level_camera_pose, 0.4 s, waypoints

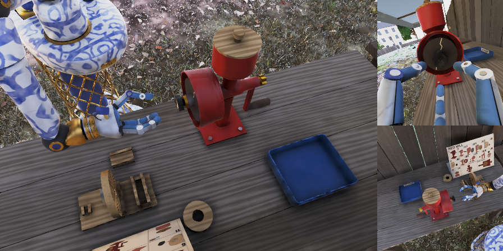R -103 567 411, 94 0 33, 23 72 -66, 62, tips 0 -39 147, 33 20 147, -33 20 147. Base. Camera 734, 0 84 54, 100 1 0
R474642353594500533523572434062t500500500i500500500m500500500 B500500500

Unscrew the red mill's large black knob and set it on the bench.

R490641358594500533510595471062
